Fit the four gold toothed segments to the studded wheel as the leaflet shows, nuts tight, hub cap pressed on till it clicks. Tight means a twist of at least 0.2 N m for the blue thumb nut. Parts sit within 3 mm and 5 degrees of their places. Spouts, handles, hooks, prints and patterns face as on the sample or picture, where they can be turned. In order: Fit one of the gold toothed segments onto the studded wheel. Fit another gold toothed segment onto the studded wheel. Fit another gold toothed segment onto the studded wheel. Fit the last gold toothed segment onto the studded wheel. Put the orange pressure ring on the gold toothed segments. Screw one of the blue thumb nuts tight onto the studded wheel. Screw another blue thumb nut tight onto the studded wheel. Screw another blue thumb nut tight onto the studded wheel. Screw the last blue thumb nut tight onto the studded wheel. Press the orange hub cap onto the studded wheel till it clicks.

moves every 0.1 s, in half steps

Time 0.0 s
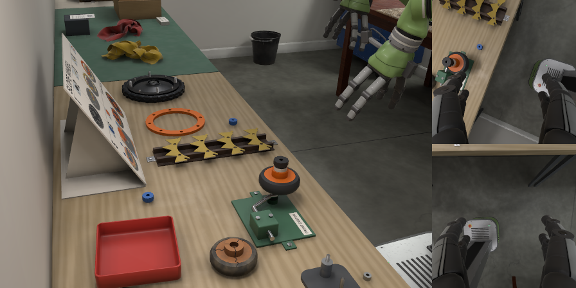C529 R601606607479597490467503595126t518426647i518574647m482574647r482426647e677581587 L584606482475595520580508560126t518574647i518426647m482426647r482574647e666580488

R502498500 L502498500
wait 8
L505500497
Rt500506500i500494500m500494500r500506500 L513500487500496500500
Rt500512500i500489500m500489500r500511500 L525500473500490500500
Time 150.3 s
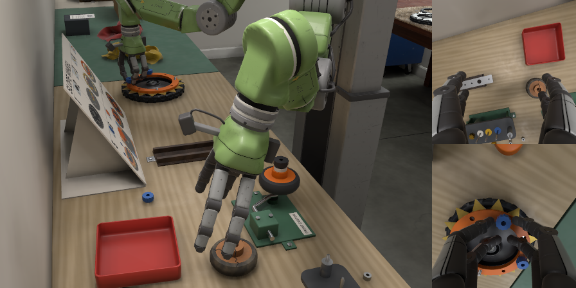C529 R432645623500600500434500575031t518475647i518522646m482515644r482485644e502584590 L500606383469595491497508600126t518574647i518426647m482426647r482574647e542582453

R499496504500474500500m500507502r500492502
R492494509500432500500m500504501
R488494510500406500500
R488498508500400500500m500502500r500498500
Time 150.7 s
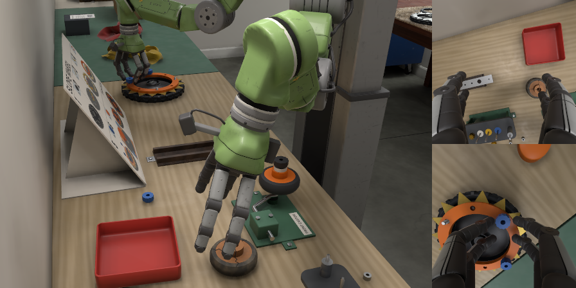C529 R431644624500600500409500542031t518476647i518523647m482522646r482478646e500583591 L500606383469595491497508600126t518574647i518426647m482426647r482574647e542582453

R487500504500398500500
R486500500500400500500
R486498498500398500500
R487498496500398500500
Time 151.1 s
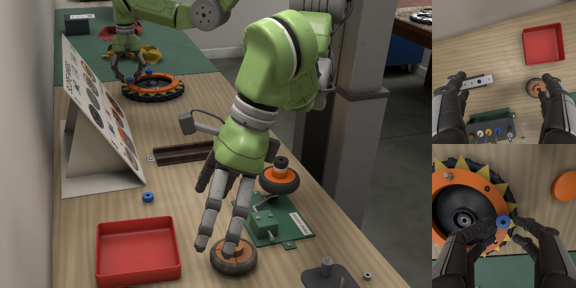C529 R427644624500600500405500467031t518476647i518523647m482523646r482476646e497582592 L500606383469595491497508600126t518574647i518426647m482426647r482574647e542582453

R489498492500400500500
R491500490500400500500
R494500489500398500500
R496498487500398500500
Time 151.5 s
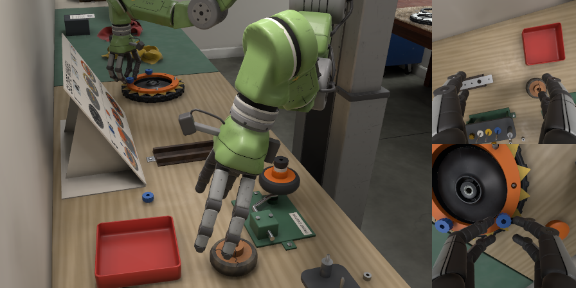C529 R425644622500600500454500411031t518476647i518523647m482523646r482476646e496580592 L500606383469595491497508600126t518574647i518426647m482426647r482574647e542582453

R498498486500398500500
R500498486500400500500
R505500485500398500500
R507500485500398500500
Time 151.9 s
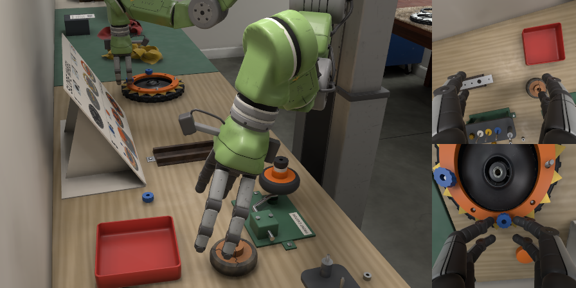C529 R425644619500600500528500404031t518476647i518523647m482523646r482476646e496580590 L500606383469595491497508600126t518574647i518426647m482426647r482574647e542582453

R508500487500398500500
R512500490500398500500
R513498492498398500500
R515500492498400500500
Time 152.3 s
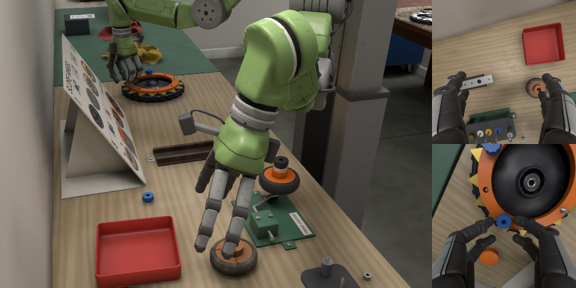C529 R426645616500600500582500443031t518476647i518523646m482523646r482476646e499580589 L500606383469595491497508600126t518574647i518426647m482426647r482574647e542582453

R517500497500400500500
R516498501500400500500
R518498503500398500500
R517500505500398500500e511488498
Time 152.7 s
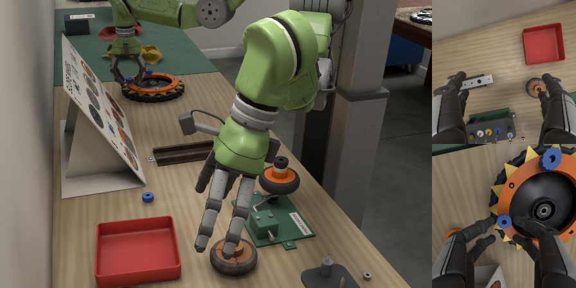C529 R430644616500600500597500524031t518476647i518523646m482523646r482476646e502579588 L500606383469595491497508600126t518574647i518426647m482426647r482574647e542582453

R515500509500398500500
R512500510500398500500
R512500512500398500500t500505500i500495500m500496500r500504500
R510498516500400500500
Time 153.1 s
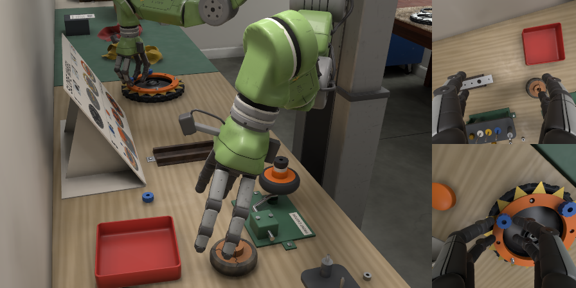C529 R433644618500600500553500585030t518477647i518523646m482523646r482477646e504577588 L500606383469595491497508600126t518574647i518426647m482426647r482574647e542581453

R506500511500426500500t500505500m500496500r500504500
R503500505500466500500t500501500i500496500m500496500r500504500
Ri500499500m500496500r500504500
Rt500506498i500491497m500493498r500507498
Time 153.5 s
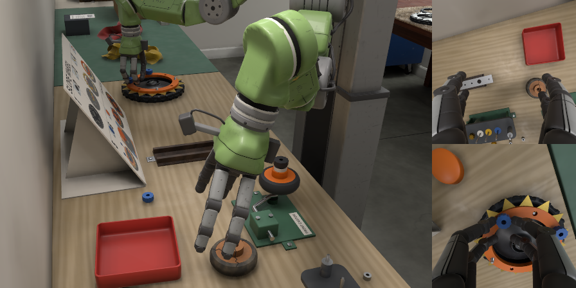C529 R433644619500600500522500598023t518480647i518520647m482519646r482481646e504576588 L500606383469595491497508600126t518574647i518426647m482426647r482574647e542581453

Rt500516494i500478491m500481492r500519492
R498500498500528500500t500525489i500467483m500471484r500529485
R497498491500572500500t500525488i500466482m500474485r500526486
R494498487500600500500m500481490r500519490
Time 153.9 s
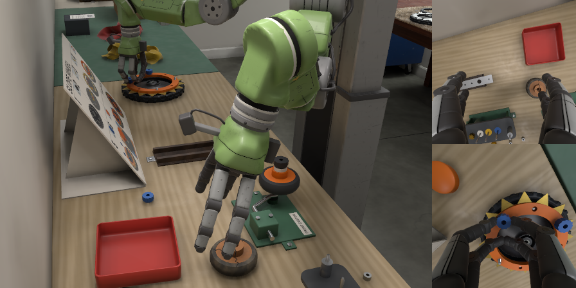C529 R433644618500600500545499589019t518483646i518517646m482505641r482495641e504577588 L500606383469595491497508600126t518574647i518426647m482426647r482574647e542581453

R490500488500606500500t500523490i500469485m500484492r500516492
R487498492500608502500t500520492i500471487m500486494r500513494
R487498494500608502500t500519492i500473488m500488494r500512494
R486498498500606500500t501517493i500475489m500490495r500510495
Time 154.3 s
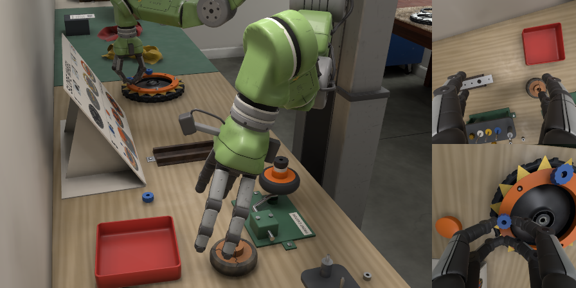C529 R430645616500600500596500529019t518483646i518518646m482505642r482494642e502578588 L500606383469595491497508600126t518574647i518426647m482426647r482574647e542581453

R486500500500608500500t501515494i500478491m500493497r500507497
R485500504500608500500t500513495i500481492m500496498r500504498
R487498506500608500500t500511496i500483494m500497499r500502499
R488498510500606500500i500484494m500498499r500501499
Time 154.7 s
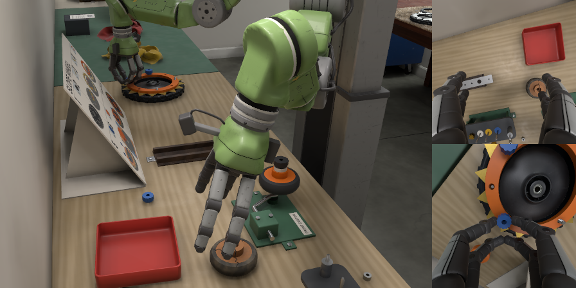C529 R427645616501600500587500451020t518483647i518518646m482506642r482494642e499579589 L500606383469595491497508600126t518574647i518426647m482426647r482574647e542581453

R490500512500606500500t500510497i500485495m500499500r500501500
R492500513502608500500r500501500
R493500515502608500500i500486495r500501500
R497500516500608502500t500509497m500500499
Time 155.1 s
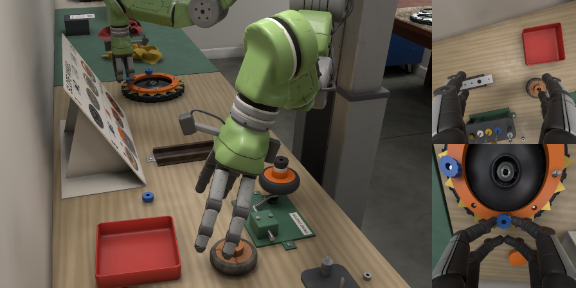C529 R425645619501600501525500403020t518482647i518518647m482507643r482493643e496579591 L500606383469595491497508600126t518574647i518426647m482426647r482574647e542581453

R501498516500608502500t500508497i500488496m500502500r500499500
R503500517500606500500t500507497i500490497m500503501r500497501
R508500515500606500500i500491498m500503502r500496502
R510498514500608500500t500508497i500489497m500501501r500499501
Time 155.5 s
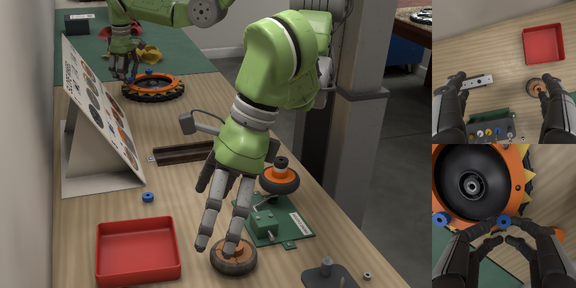C529 R425645622500600500448500415021t518482647i518518647m482509644r482490644e496580592 L500606383469595491497508600126t518574647i518426647m482426647r482574647e542581453

R512500512500608500500t500512496i500484494m500495498r500505498
R514500511500608500500i500483494m500493497r500507497
R517500507502608500500i500484494m500495497
R518500503502608500500t500511496i500486495m500498499r500502499
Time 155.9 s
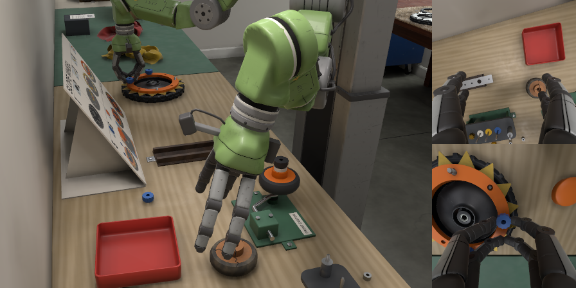C529 R428645624501600500402501479020t518482647i518518647m482506642r482493643e498581592 L500606383469595491497508600126t518574647i518426647m482426647r482574647e542581453

R518500501500608502500t500510496i500488495m500501500r500499500
R516500499500606502500t500509497i500489496m500502501r500498501
R515500494500606500500t500508497i500490497
R513500494500588500500t500504499i500495499m500500501r500500501
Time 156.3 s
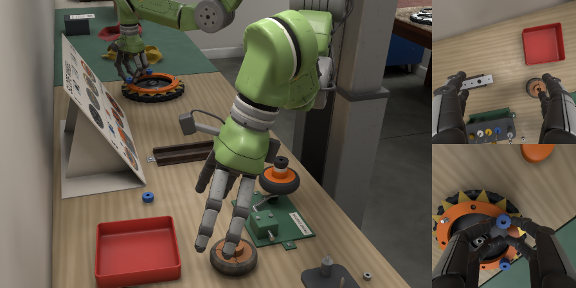C529 R431645624500600500417500556020t518482647i518518647m482508643r482492643e501583591 L500606383469595491497508600126t518574647i518426647m482426647r482574647e542581453

R509500495500554500500t500501500i500500501m500499499r500501499
R504500499500526500500t500499500i500501500m500500499r500500499
Rt500498499i500501499m500501499r500499499
Rt500498499i500502499m500503500r500497500
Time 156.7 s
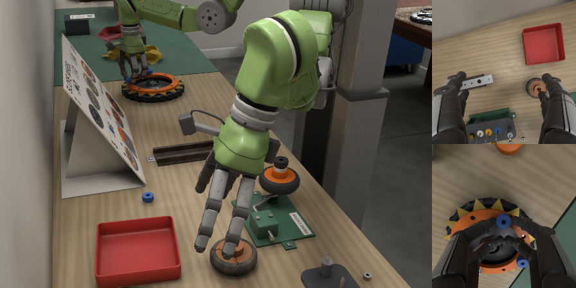C529 R432645623500600500435500576024t518480647i518520647m482508642r482492643e502584590 L500606383469595491497508600126t518574647i518426647m482426647r482574647e542581453

Rt500497500i500503500m500504501r500496501
Rt500496500i500505500m500510502r500490502
Rt500497500i500503500m500511503r500489503
Rt500499500m500510503r500490503
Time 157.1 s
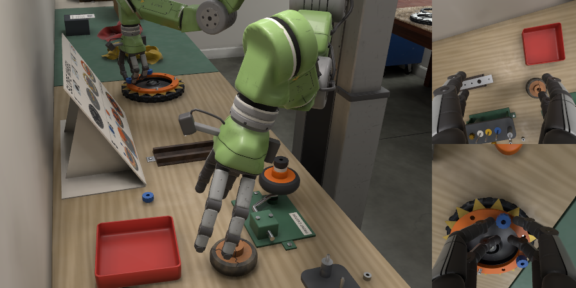C529 R432645623500600500434500575030t518477647i518523647m482514644r482486644e502584590 L500606383469595491497508600126t518574647i518426647m482426647r482574647e542581453

R497498504500474500500m500507502
R493498507500434500500r500496501
R488500508500408500500m500503501
R488500508500398500500
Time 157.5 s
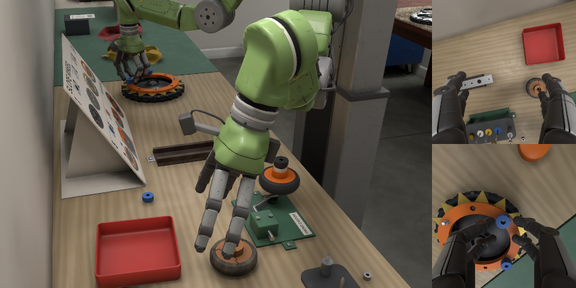C529 R431645624500600501409500542031t518476647i518524647m482522646r482477646e500583591 L500606383469595491497508600126t518574647i518426647m482426647r482574647e542581453

R487498504500398500500
R486498502500400500500
R486498498500398500500
R489500494500398500500
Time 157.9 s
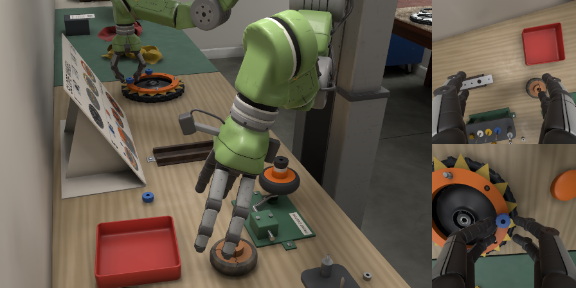C529 R427645624500600500405500467031t518476647i518524647m482523647r482477646e497581592 L500606383469595491497508600126t518574647i518426647m482426647r482574647e542581453

R489500492500400500500
R489498490500398500500
R492500488500398500500
R496500487500398500500
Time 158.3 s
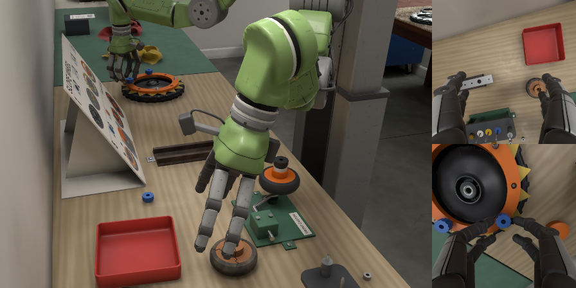C529 R425645622500600500454500411031t518476647i518524647m482523647r482477646e496580592 L500606383469595491497508600126t518574647i518426647m482426647r482574647e542581453

R498498486500400500500
R500498486500398500500
R504498487500398500500
R509500485500400498500
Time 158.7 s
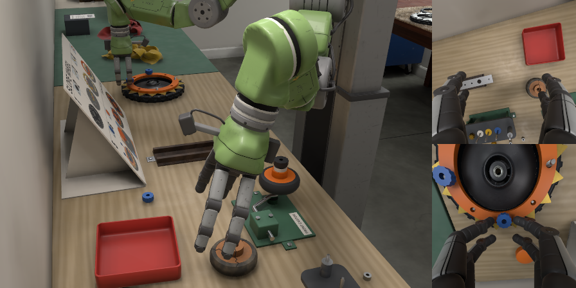C529 R425645619500600500529500404031t518476647i518524647m482523647r482477646e497579590 L500606383469595491497508600126t518574647i518426647m482426647r482574647e542581453

R508500487500400500500
R512500490498398500500
R513498492500398500500
R515498494500398500500
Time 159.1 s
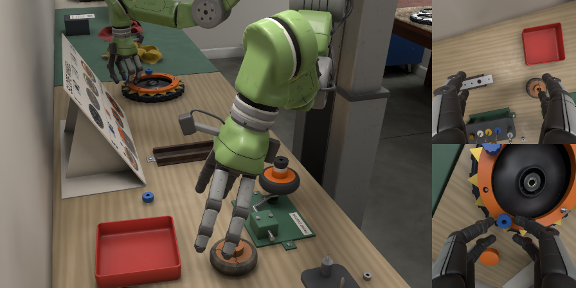C529 R427645616500600500587500451031t518476647i518524647m482523647r482477646e499579589 L500606383469595491497508600126t518574647i518426647m482426647r482574647e542581453

R517500497500400500500
R518500499500400500500
R516498503500398500500
R515498507500398500500
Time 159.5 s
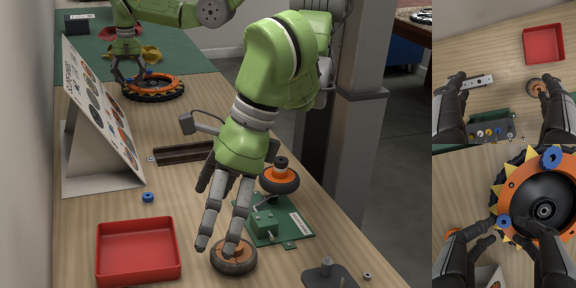C529 R430645616500600500597500524031t518476647i518524647m482523647r482477646e502579588 L500606383469595491497508600126t518574647i518426647m482426647r482574647e542581453

R515500509500398500500
R514500511500398500500t500501500i500499500m500499500
R512500512500400500500t500505500i500495500m500495500r500505500
R510500514500400500500
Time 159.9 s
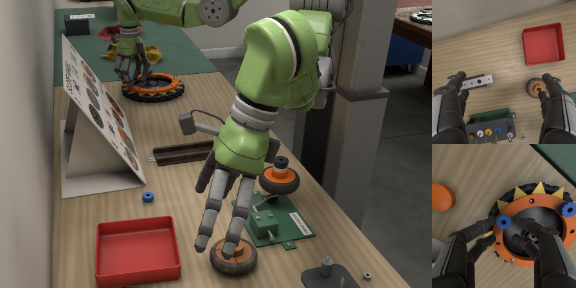C529 R432645617500600500561500579031t518477647i518523647m482523647r482477646e504578588 L500606383469595491497508600126t518574647i518426647m482426647r482574647e542581453

R506500511500424500500t500505500i500495500m500495500
R503498507500466500500t501501500i500499500m500499500r500501500
Rt500508497i500489496m500489496r500510496
R502500500t500517492i500476489m500477489r500523490
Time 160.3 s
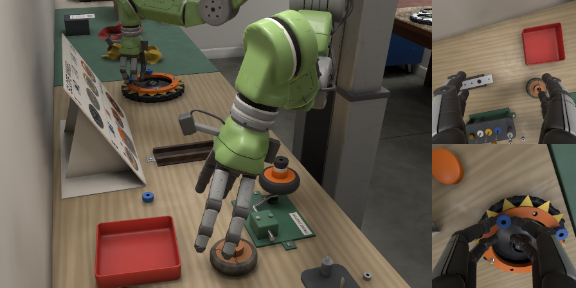C529 R433645619500600500522500598022t519481647i518519647m482517646r482483646e504577588 L500606383469595491497508600126t518574647i518426647m482426647r482574647e542581453

Rt500525488i500466482m500467482r500532483
R501498496500528500500m500476486r500524486
R497498491500572500500t500525488i500466482m500480489r500520489
R494498489500598500500t500524489i500467483m500481490
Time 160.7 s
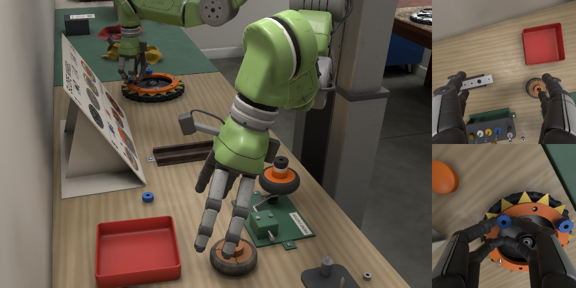C529 R433645618500600500546500589019t518483646i518517646m482505641r482494641e504578588 L500606383469595491497508600126t518574647i518426647m482426647r482574647e542581453

R490498488500606500500m500482490r500519490
R488498490500608500500t500523489i500468484m500482490r500518490
R487498494500608502500t500521490i500469485m500484491r500517491
R486498498500608502500t500520491i500471486m500485492r500515492
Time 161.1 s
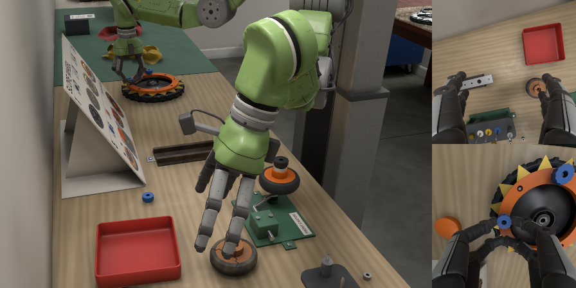C529 R430645616500600500596500529019t518483646i518518646m482505641r482494642e502579588 L500606383469595491497508600126t518574647i518426647m482426647r482574647e542581453

R486498500500608500500t500519492i500472487m500486493r500514493
R485498504500606500500i500473488m500487494r500513494
R487498506500606500500t500518492m500488494
R487498508500608500500t500518493i500474489r500512494
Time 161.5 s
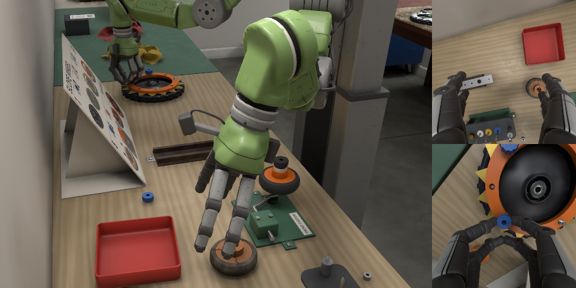C529 R427645616500600500587500451019t518483646i518518646m482505642r482494642e499579589 L500606383469595491497508600126t518574647i518426647m482426647r482574647e542581453

R488498512500608500500t500517493i500476489m500489494r500511494
R492498513502608500500t500516494i500476490m500490495r500510495
R493498515502608500500t500515494i500478491m500491496r500509496
R497498516500606502500t500514495i500479492m500493497r500508497
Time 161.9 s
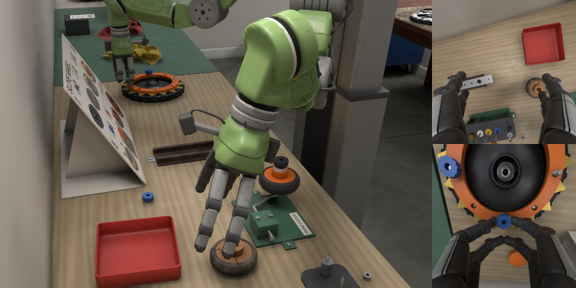C529 R425645619501600500525500403019t518483646i518518646m482505642r482494642e496580591 L500606383469595491497508600126t518574647i518426647m482426647r482574647e542581453

R501498516500606502500t500513495i500480492m500494497r500506497
R503498517500608500500i500482493m500495498r500505498
R505500517500608500500t500512495i500483494m500496498r500504498
R510500514500606500500t500511496i501485495m500497499r500503499
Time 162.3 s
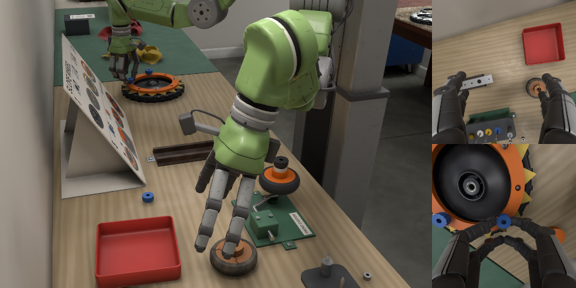C529 R425645622500600500447500415020t518482647i518518646m482506642r482493643e496580592 L500606383469595491497508600126t518574647i518426647m482426647r482574647e542581453

R512498512500606500500m500498499
R514498511500608500500r500503499
R515500509500608500500i501486495
R517500505502608500500t500510496m500498499r500502499
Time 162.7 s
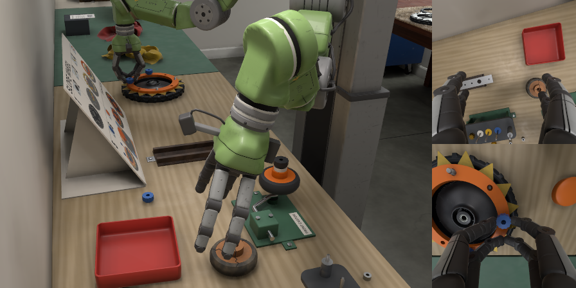C529 R428645624500600500402500479020t518482647i518518646m482506643r482493643e498582592 L500606383469595491497508600126t518574647i518426647m482426647r482574647e542581453

R518498501502608500500i501487495m500499499r500501499
R517500497500608500500
R517500495500606500500i500488496
R513500494500586500500t500505499i500494499m500499500r500501500
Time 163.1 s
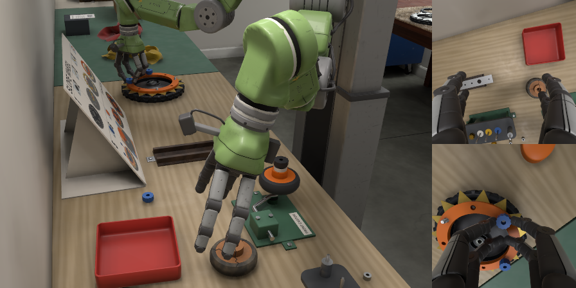C529 R431645624500600500412500547020t518482647i518518646m482507642r482493643e501583591 L500606383469595491497508600126t518574647i518426647m482426647r482574647e542581453

R509500497500554500500t500499500i500500501m500500501r500500501
R504500499500526500500i500501500m500501500r500499500
R504500501500510500500t500498500i500502500m500502500r500498500
R502500500t500498500i500502499m500503500r500497500
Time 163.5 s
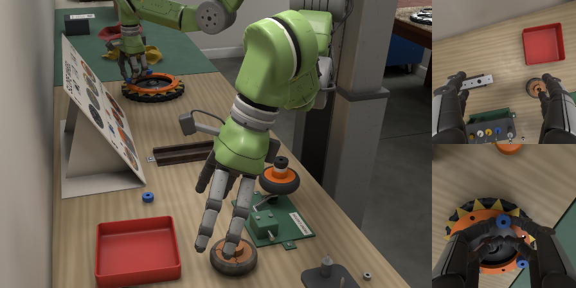C529 R432645623500600500435500576024t518480647i518520647m482508643r482492643e502584590 L500606383469595491497508600126t518574647i518426647m482426647r482574647e542581453

Rt500497499i500503499m500504500r500496500
Rt500496500i500504500m500510502r500490502
Rt501498500i500503500m500511503r500489503
R502498502500496500500m500511503r500490503
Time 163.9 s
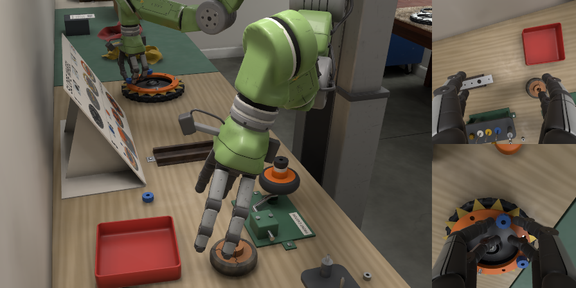C529 R432645623501600500435500576031t518476647i518523647m482516644r482484645e502584590 L500606383469595491497508600126t518574647i518426647m482426647r482574647e542581453

R497498504500466500500r500494502
R493500507500426500500m500504501r500496501
R488500508500404500500
R487498508500398500500
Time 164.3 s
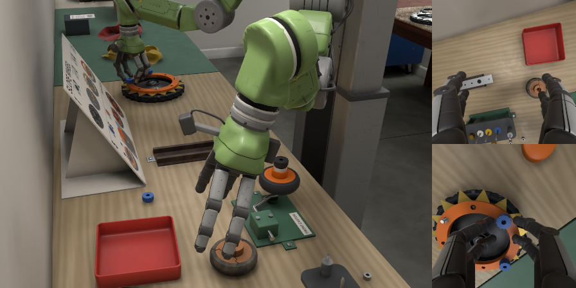C529 R431645624501600501408500538031t519476647i518524646m482522646r482477647e500583591 L500606383469595491497508600126t518574647i518426647m482426647r482574647e542581453

R485498504498398500500m500501500
R486500500498400500500
R488500498500398500500
R488498496500398502500
